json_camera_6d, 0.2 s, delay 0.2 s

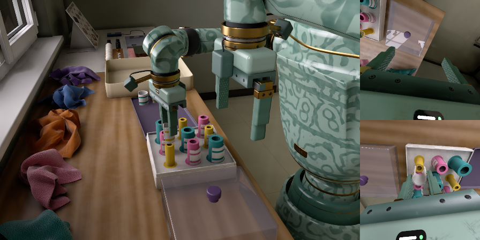R -27 19 801, 5 88 48, -47 -40 78, 31. L 99 -8 527, 2 88 47, 34 44 -83, 110. Base. Camera 552, -2 -88 -47
{"right": {"position": [-0.027, 0.019, 0.801], "rotation": [-0.880, 0.262, -0.395, -0.472, -0.404, 0.784], "gripper": 0.031}, "left": {"position": [0.099, -0.008, 0.527], "rotation": [0.940, -0.180, 0.290, 0.341, 0.435, -0.833], "gripper": 0.110}, "base": [0.000, 0.000, 0.000]}

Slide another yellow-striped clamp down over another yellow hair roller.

{"right": {"position": [-0.029, 0.029, 0.807], "rotation": [-0.878, 0.265, -0.398, -0.476, -0.402, 0.782], "gripper": 0.026}, "left": {"position": [0.099, -0.008, 0.527], "rotation": [0.940, -0.180, 0.291, 0.341, 0.435, -0.833], "gripper": 0.110}, "base": [0.000, 0.000, 0.000]}
